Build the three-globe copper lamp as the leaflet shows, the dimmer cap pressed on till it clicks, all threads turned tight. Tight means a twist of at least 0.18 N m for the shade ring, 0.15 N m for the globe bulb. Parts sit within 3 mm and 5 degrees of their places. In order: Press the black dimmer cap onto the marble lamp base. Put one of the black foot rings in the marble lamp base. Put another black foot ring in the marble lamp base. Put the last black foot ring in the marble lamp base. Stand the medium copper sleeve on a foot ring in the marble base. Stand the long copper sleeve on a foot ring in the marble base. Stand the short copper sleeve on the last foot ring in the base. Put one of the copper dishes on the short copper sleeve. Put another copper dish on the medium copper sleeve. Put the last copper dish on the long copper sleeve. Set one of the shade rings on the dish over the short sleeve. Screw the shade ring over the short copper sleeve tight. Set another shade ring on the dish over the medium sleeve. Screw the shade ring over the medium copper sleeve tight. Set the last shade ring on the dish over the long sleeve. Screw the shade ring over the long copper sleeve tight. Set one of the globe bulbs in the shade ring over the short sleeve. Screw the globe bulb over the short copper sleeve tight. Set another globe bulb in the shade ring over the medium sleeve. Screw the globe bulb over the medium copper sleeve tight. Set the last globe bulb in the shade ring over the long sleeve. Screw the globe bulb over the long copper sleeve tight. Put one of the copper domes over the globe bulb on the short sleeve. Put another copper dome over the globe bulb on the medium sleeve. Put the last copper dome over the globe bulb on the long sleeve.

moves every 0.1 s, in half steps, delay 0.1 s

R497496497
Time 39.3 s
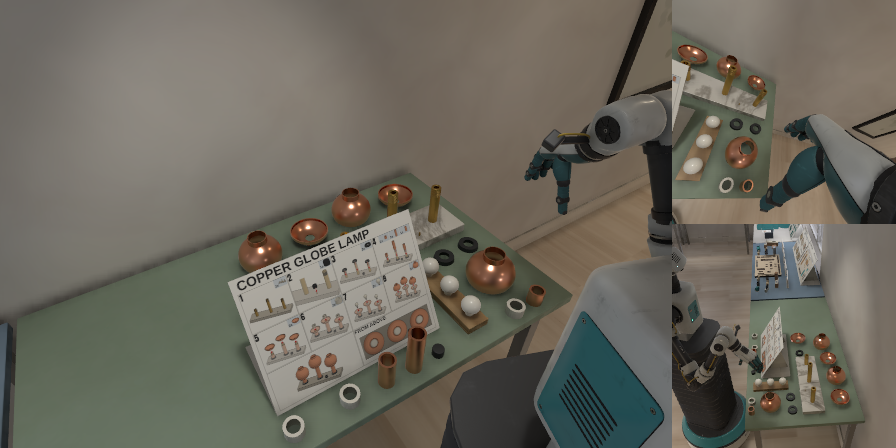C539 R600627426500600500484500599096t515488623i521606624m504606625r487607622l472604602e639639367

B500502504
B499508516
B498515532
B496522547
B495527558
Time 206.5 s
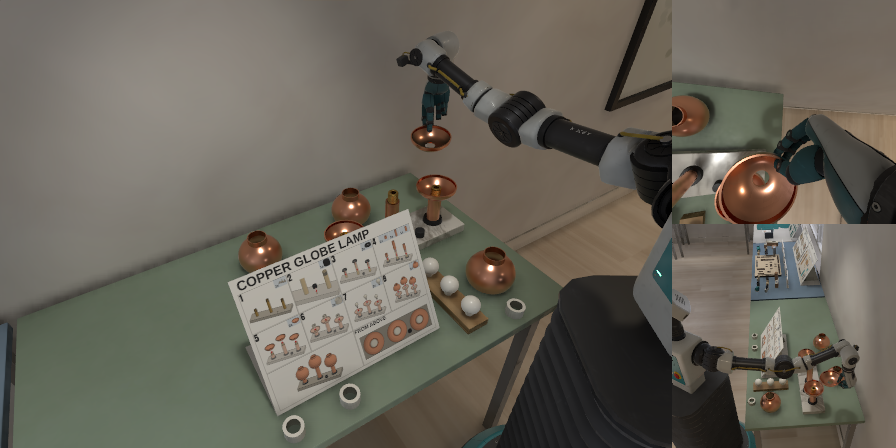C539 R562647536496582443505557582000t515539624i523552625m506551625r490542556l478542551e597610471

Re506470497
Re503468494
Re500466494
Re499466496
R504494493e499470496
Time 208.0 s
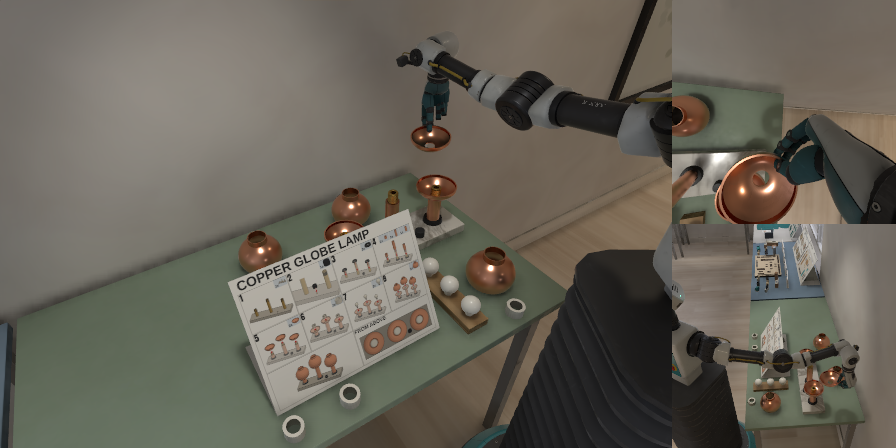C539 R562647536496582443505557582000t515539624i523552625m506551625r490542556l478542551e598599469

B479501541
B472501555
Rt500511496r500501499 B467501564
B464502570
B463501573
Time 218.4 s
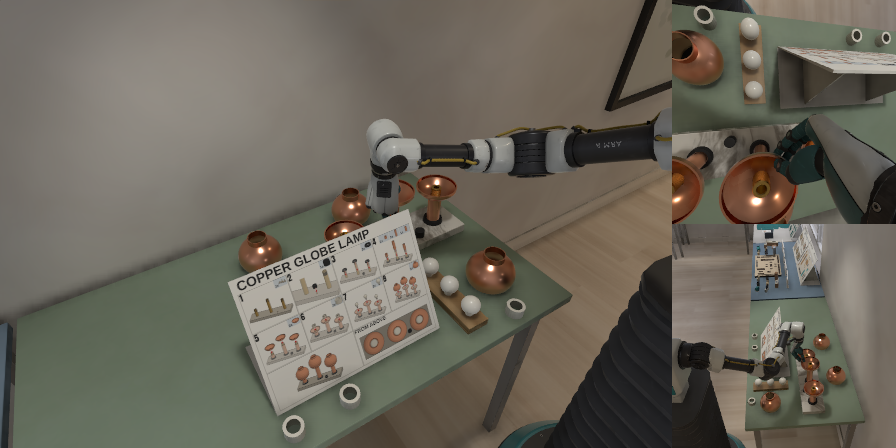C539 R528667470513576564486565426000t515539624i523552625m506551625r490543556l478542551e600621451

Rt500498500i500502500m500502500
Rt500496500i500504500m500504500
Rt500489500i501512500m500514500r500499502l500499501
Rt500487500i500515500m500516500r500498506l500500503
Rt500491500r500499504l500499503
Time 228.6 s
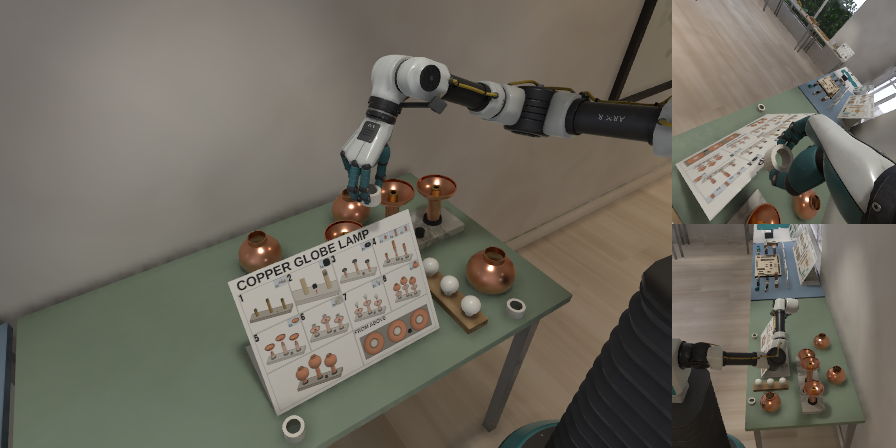C539 R512624427500600500439501421035t516521624i524571625m506572625r490542556l478542551e600601460

B454492529
B447491533
B444490535
B444490535
B450491532
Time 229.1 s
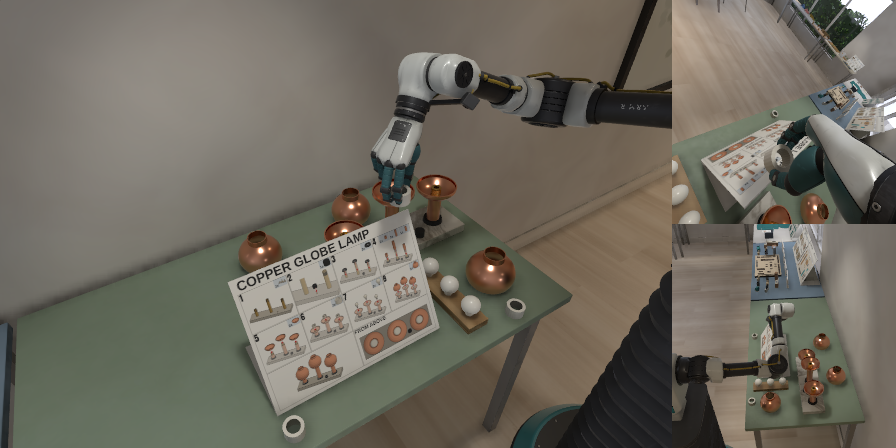C539 R528623425500600500448500414035t516521624i524571625m506572625r490542556l478542551e610600467

B459492526
B471495518
B486498509
B491500506
B484500510
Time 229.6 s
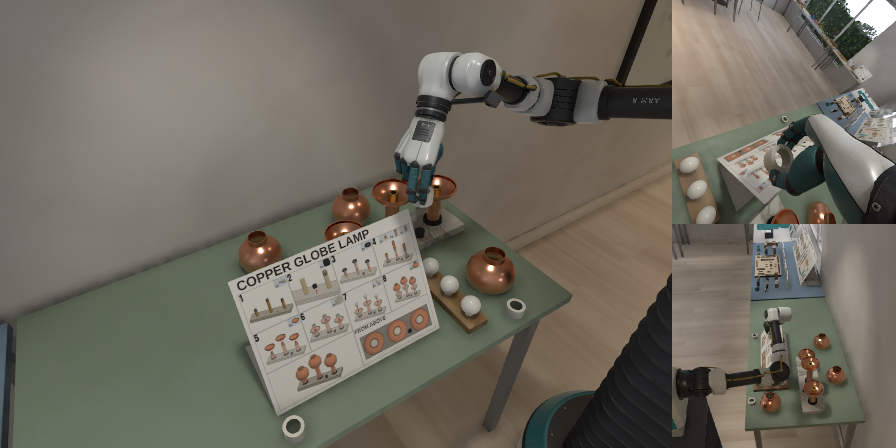C539 R538623424500600500454500411035t516521624i524571625m506572625r490542556l478542551e616602471

B469501519
B456501527
B445501532
B441500534
B440501535
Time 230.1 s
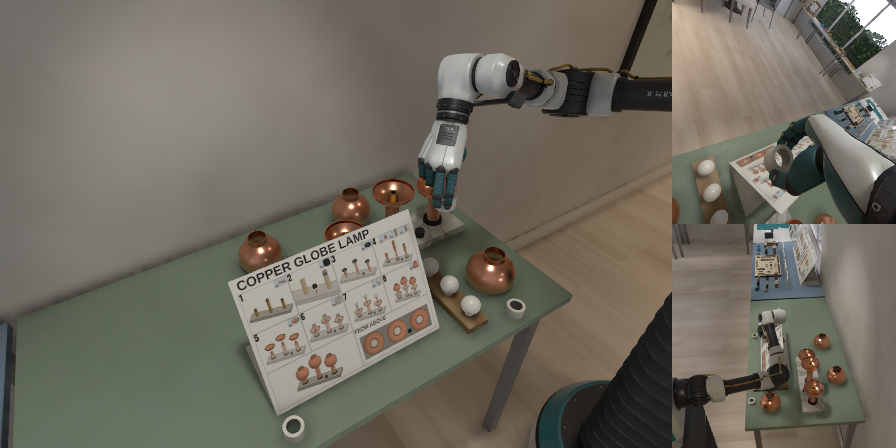C539 R551623420500600501462500407035t516521624i524571625m506572625r490542556l478542551e625598476

B447501532
B456500527
B470500519
B485500510
B495499504
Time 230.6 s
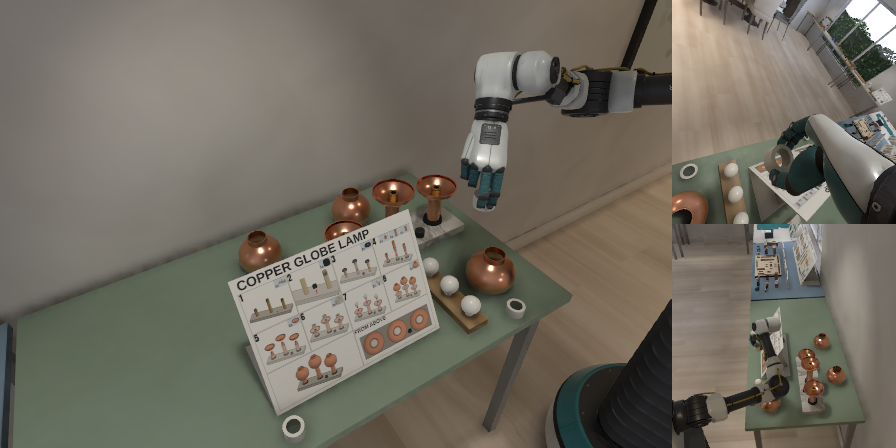C539 R567623419500600500471500404035t516521624i524571625m506572625r490542556l478542551e635602479

B498494504
B497489507
B494483511
B491478514
B489473517
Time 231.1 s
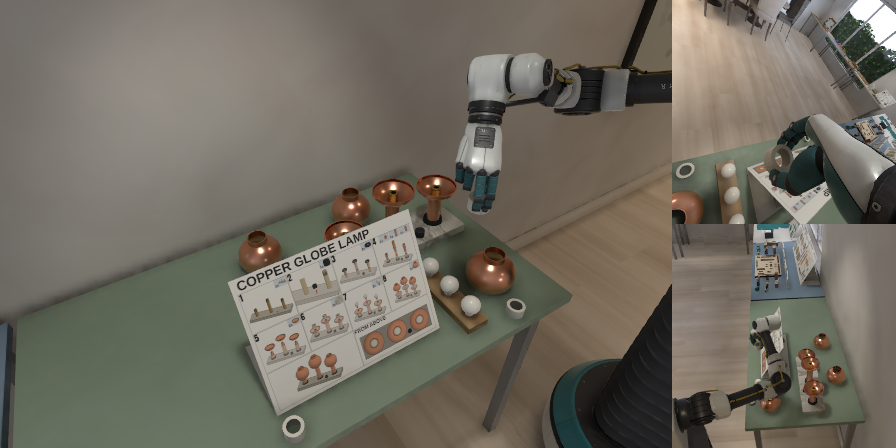C539 R564623418500600501474501403035t516521624i524571625m506572625r490542556l478542551e633601482

B488469520
B487466522
B487464524
B486462525
B485461526
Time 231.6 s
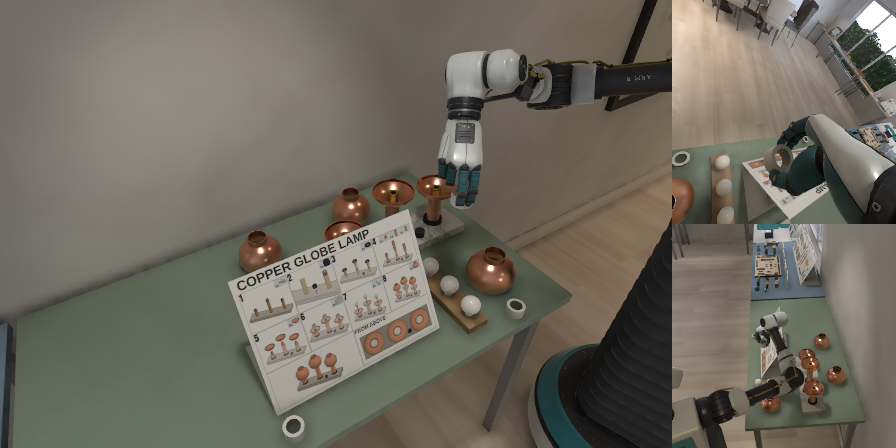C539 R556623423500600500482500402035t516521624i524571625m506572625r490542556l478542551e620601491

B485460526
B486461526
B486462525
B487465523
B488468521
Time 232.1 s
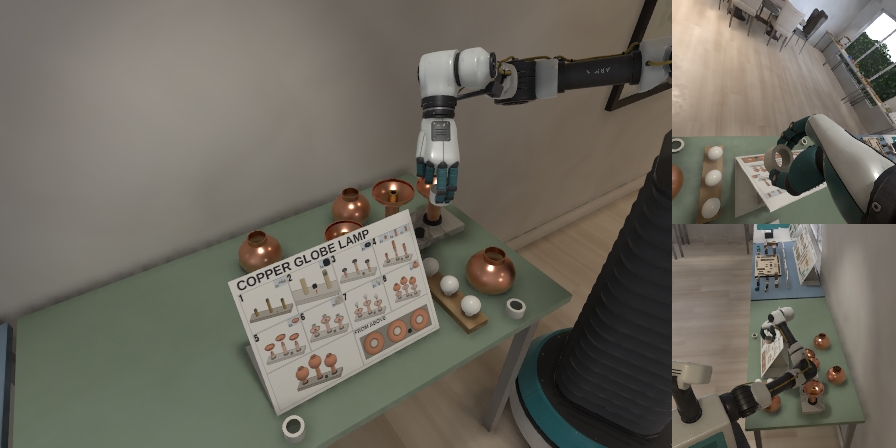C539 R546623426500600500491500400035t516521624i524571625m506572625r490542556l478542551e603601499

B489472518
B491476516
B493481513
B495486509
B496491506
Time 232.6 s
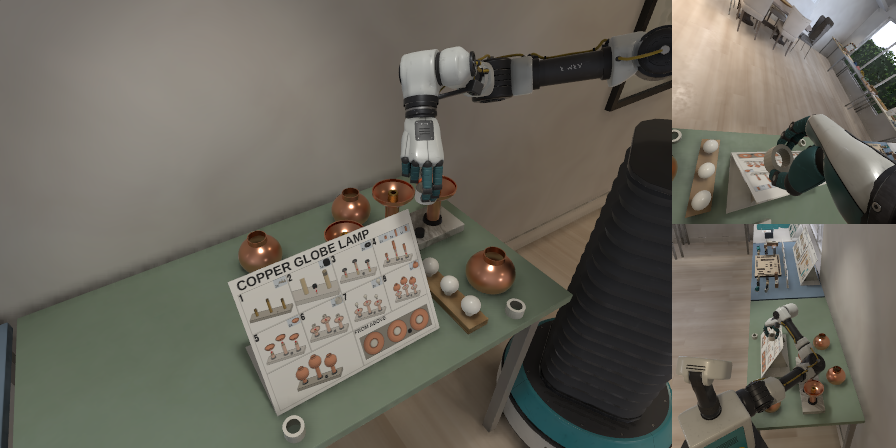C539 R540623427500600500497500400035t516521624i524571625m506572625r490542556l478542551e591601504

hold
B498497502
B495494505
B491489509
B488484512
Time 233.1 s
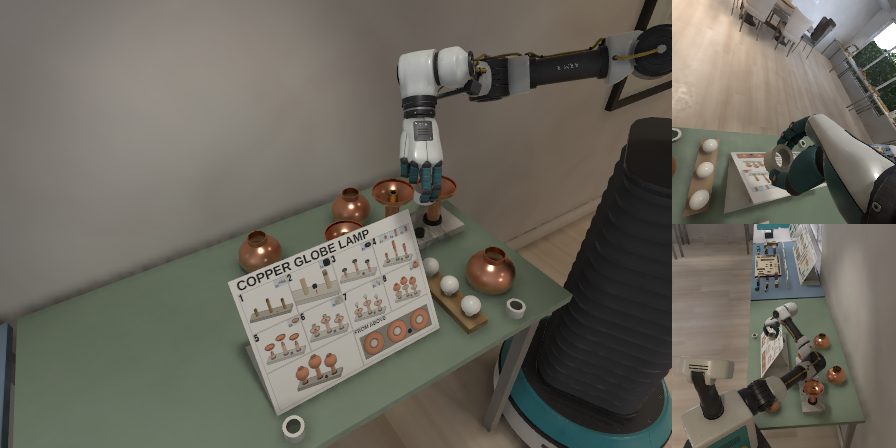C539 R539623426500600501499501400035t516521624i524571625m506572625r490542556l478542551e589601506

B486479515
B483476518
B480473521
B478470523
B477468525
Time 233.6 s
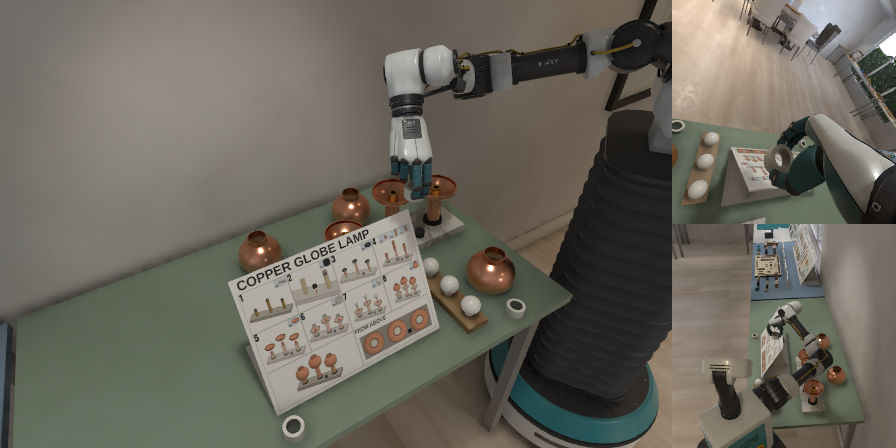C539 R535623430500600500505500400035t516521624i524571625m506572625r490542556l478542551e581601511

B477467525
B476466526
B476466525
B476466525
B477469524
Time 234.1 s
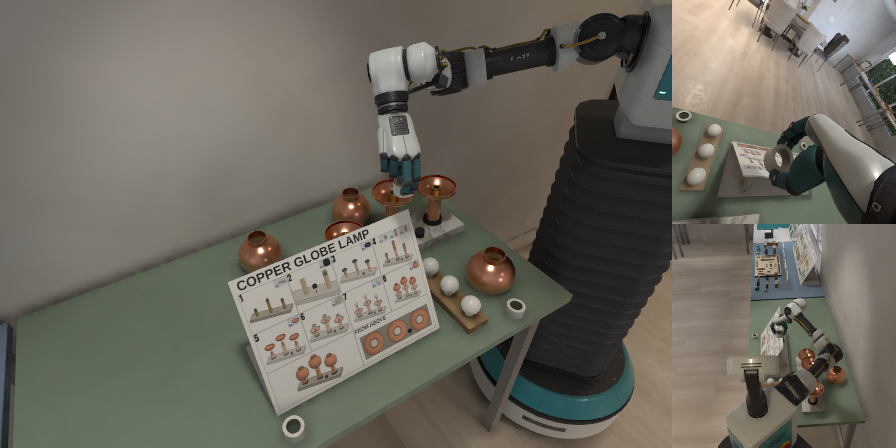C539 R529623434500600500514500401035t516521624i524571625m506572625r490542556l478542551e567601519

B478470523
B481474520
B484477518
B486480515
B488484512
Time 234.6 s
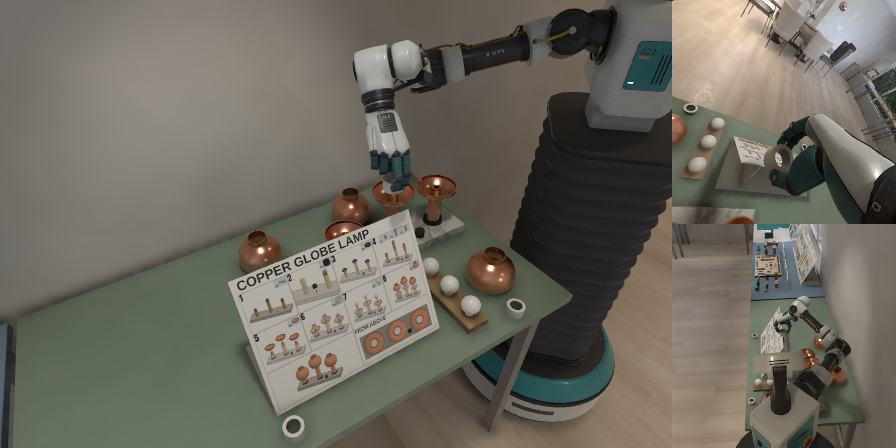C539 R524623437500600500522500402035t516521624i524571625m506572625r490542556l478542551e555601524

B492489509
Rt500517496i499493499m500491497r500501500 B496494505
hold
hold
hold
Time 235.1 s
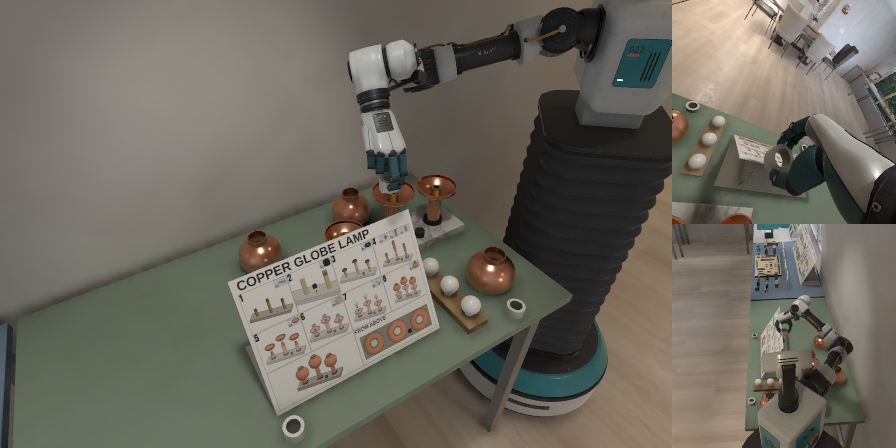C539 R523623438500600500524500403035t515522624i524571625m506572625r490543556l478542551e551601526

hold
hold
hold
hold
hold
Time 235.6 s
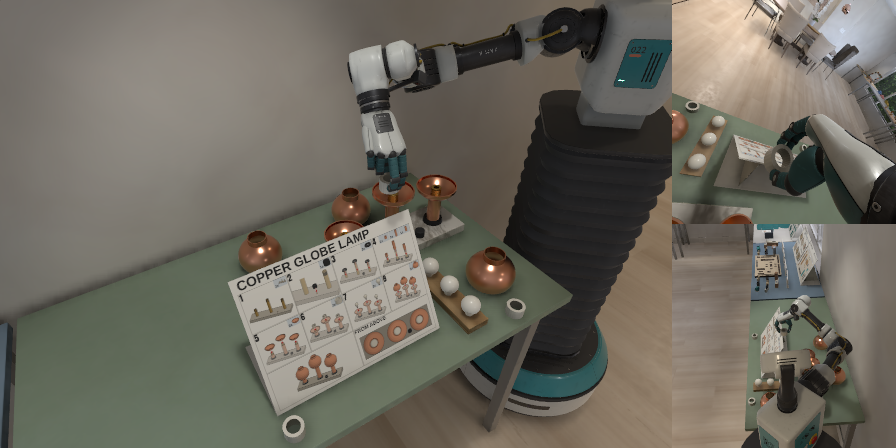C539 R523623438500600500524500403035t515522624i524571625m506572625r490543556l478542551e551601526

R497500501
R492506502
R489510502
R492510502
R494504501
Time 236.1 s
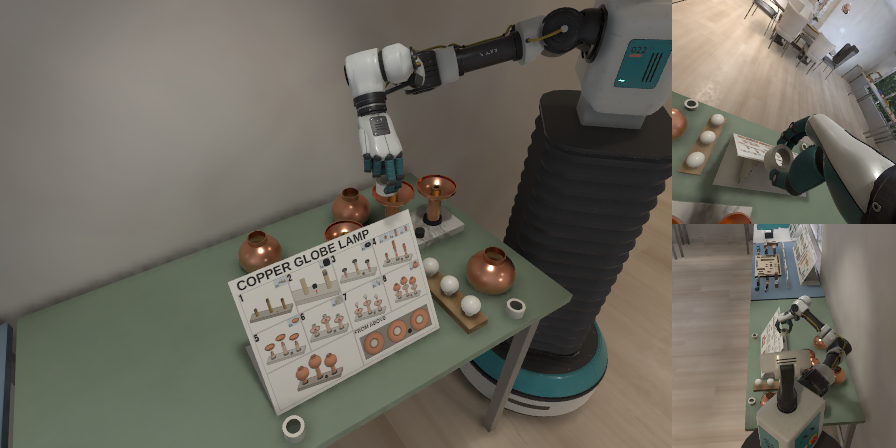C539 R521625438500600500524500403035t515522624i524571625m506572625r490543556l478542551e551602525

hold
hold
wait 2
B500500499
B499501489
B498501472
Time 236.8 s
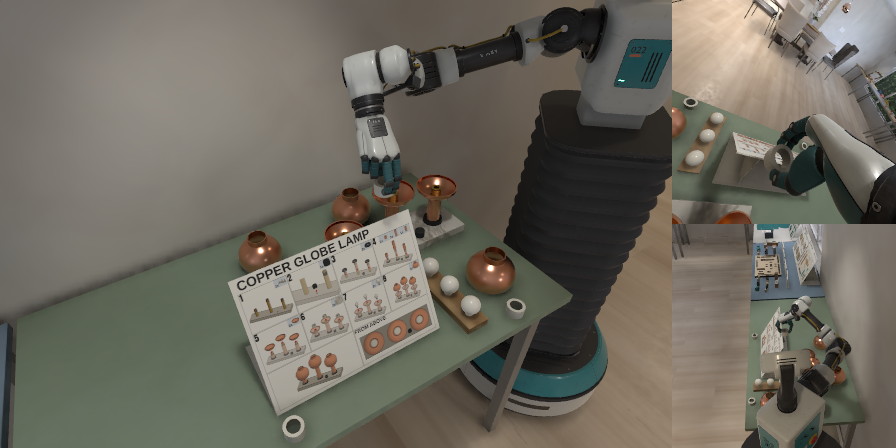C539 R520626438500600500524500403035t515522624i524571625m506572625r490543556l478542551e552602525

B498502457
B498503451
B498503456
B498501473
hold
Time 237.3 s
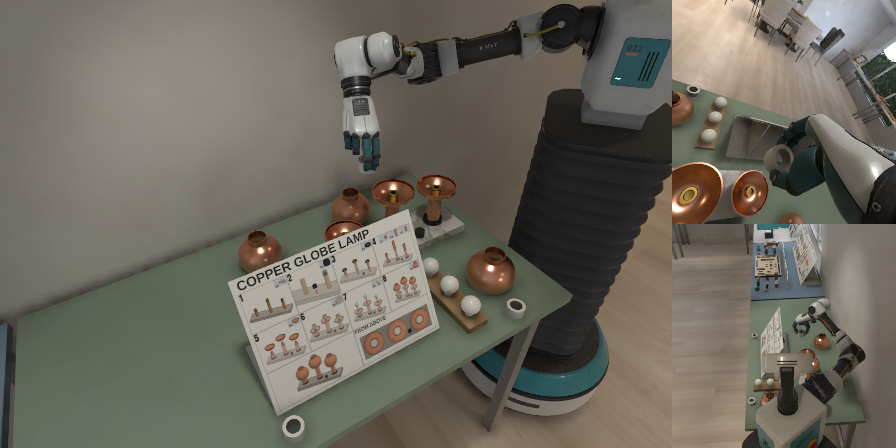C539 R512625463500600500509500400035t515522624i524571625m506572625r490543556l478542551e556602543

hold
hold
hold
hold
hold
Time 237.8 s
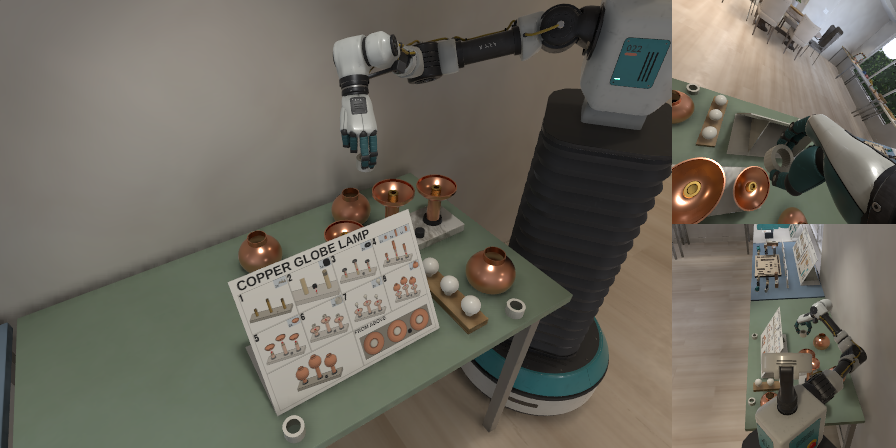C539 R512626463500600500509500400035t515522624i524571625m506572625r490543556l478542551e557602545

hold
Rt502517496m499491497
hold
hold
hold
